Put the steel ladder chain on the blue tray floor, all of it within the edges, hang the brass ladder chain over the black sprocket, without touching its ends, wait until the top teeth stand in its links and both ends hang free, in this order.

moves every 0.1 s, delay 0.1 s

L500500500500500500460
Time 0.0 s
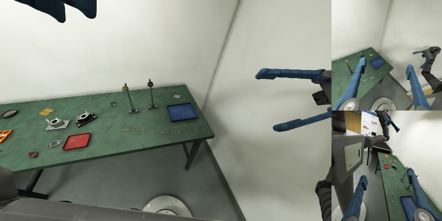C545 R563543304403522509499457590124e633604262 L468504312563546563574489434124e375530304

L500505506500501502460
L500513515500503504460
L500525529499505508500
L500535541499507512460
L500543550499508514460
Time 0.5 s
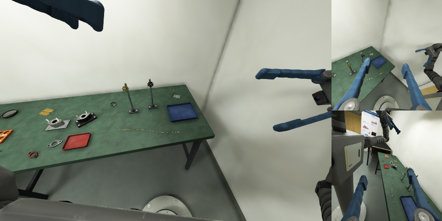C545 R563543304403522509499457590124e632604262 L469510319562551560572494431081e374536304

L500547554500509516460
L499548556499509516460
L499548556499509517476
L499548557499509517500
L499548557500509517500
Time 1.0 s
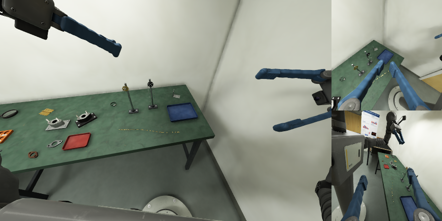C545 R563543304403522509499457590124e633604262 L469530342556565551561509421018e373546305

L499548557500509517500
L499548556500509517500
L499548556500509517500
L499548556500509517500
L498548557500509517500
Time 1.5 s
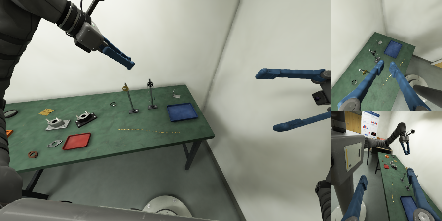C545 R563543304403522509499457590124e633604262 L469549365545578543546521414018e378549311

L499547557500509517500
L499547557500509517500e526503523
L499547557500509517500
L499545555500509516500
L499543552500508515500
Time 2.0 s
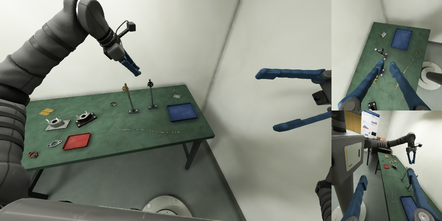C545 R563543304403522509499457590124e633604262 L469567386533587537530528409018e386550318

L499535544501507513500
L499526533501505510500
L499515522501503506500
L500507512
L500503506
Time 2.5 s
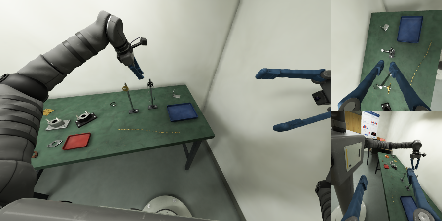C545 R563543304403522509499457590124e633604262 L469580401523591535517531407018e396550325

L500501502501500501500
hold
hold
L502500500
L508505501
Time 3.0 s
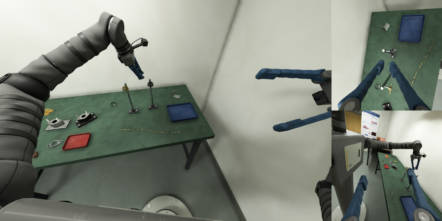C545 R563543304403522509499457590124e633604262 L469580402522591535517532407018e397550325

L515511501
L522518502
L524520502
L521520502
L515518503
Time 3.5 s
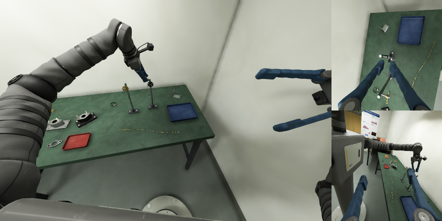C545 R563543304403522509499457590124e633604262 L476586402522591535517532407018e401552327

L509516505
L505515505
L503511504
hold
hold
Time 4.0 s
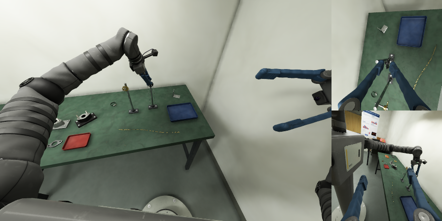C545 R563543304403522509499457590124e632604262 L479592404522591535517532407018e404555328

L500500500500500500483
L500500500
hold
hold
hold
hold
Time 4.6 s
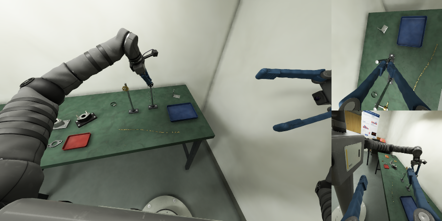C545 R563543304403522509499457590124e633604262 L479592404522591536517532407004e404555328

hold
hold
hold
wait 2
L500498500
L500496500
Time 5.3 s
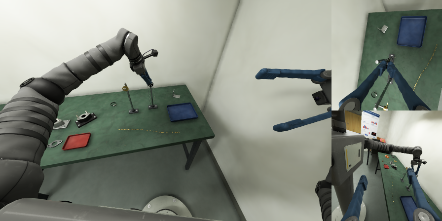C545 R563543304403522509499457590124e633604262 L479592404522591535517532407004e404555328

L500491499
L500487498
L501482496
L501479493500499501500
L502476488500499503500e502486501
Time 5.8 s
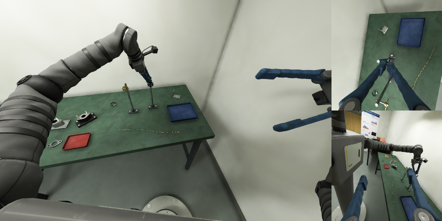C545 R563543304403522509499457590124e633604262 L479587403522591536517532407004e404553329

L503474483500498504500
L504475480501498505500
L504478479501498505500
L503483479500498506500
L503487480500498505500
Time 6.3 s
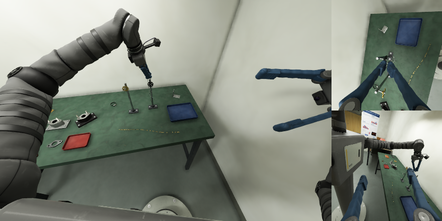C545 R563543304403522509499457590124e632604262 L480578396516591537517535408004e404547328

L503491484500498504500
L502495489500498503500
L501497494
hold
hold
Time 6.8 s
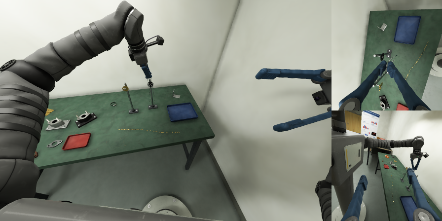C545 R563543304403522509499457590124e632604262 L481574391510592538518536408004e405542328

hold
hold
hold
hold
hold
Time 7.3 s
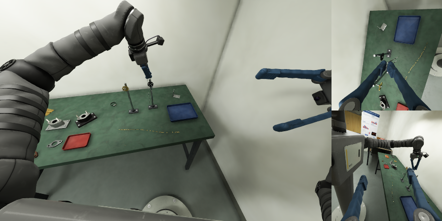C545 R563543304403522509499457590124e633604262 L481574391510592538518536408004e405541328

hold
hold
hold
hold
hold
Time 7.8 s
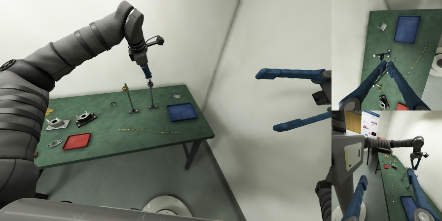C545 R563543304403522509499457590124e633604262 L481575391510592538518536408004e405541328

hold
hold
hold
hold
hold
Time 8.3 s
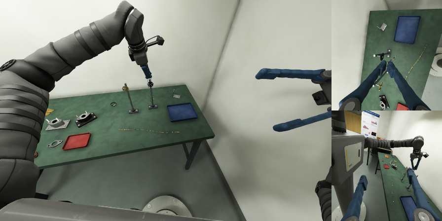C545 R563543304403522509499457590124e633604262 L481575391510592538518536408004e405541328

hold
hold
hold
hold
hold
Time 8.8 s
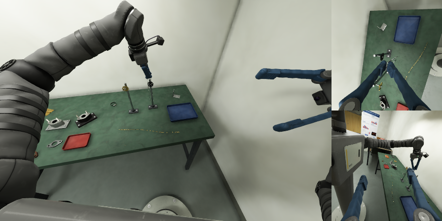C545 R563543304403522509499457590124e633604262 L481575391510592538518536408004e405541328

hold
hold
hold
hold
hold
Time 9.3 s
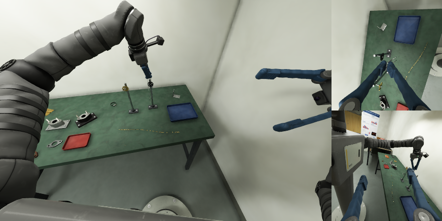C545 R563543304403522509499457590124e633604262 L481575391510592538518536408004e405541328

hold
hold
hold
hold
hold
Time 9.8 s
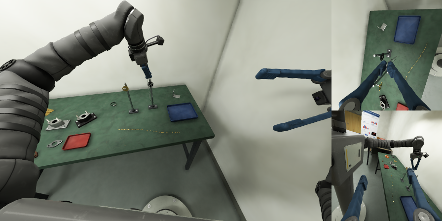C545 R563543304403522509499457590124e633604262 L481575391510592538518536408004e405541328

hold
hold
hold
hold
hold
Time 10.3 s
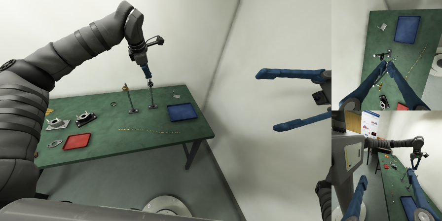C545 R563543304403522509499457590124e633604262 L481575391510592538518536408004e405541328

hold
hold
hold
hold
hold
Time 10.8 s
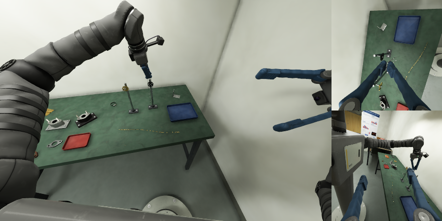C545 R563543304403522509499457590124e633604262 L481575391510592538518536408004e405541328

hold
L503501500
L507503501500501499500
L515506501
L522510502501501498500
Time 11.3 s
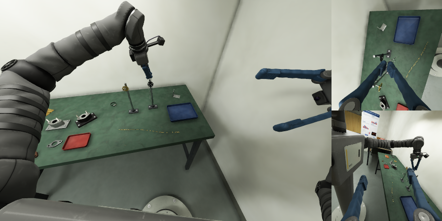C545 R563543304403522509499457590124e633604262 L482575391511592538518536408004e405542328

L532514503501501497500
L540518504501501496500
L549522505501502495500
L556526506501502495500
L558531506501502495500e539527512
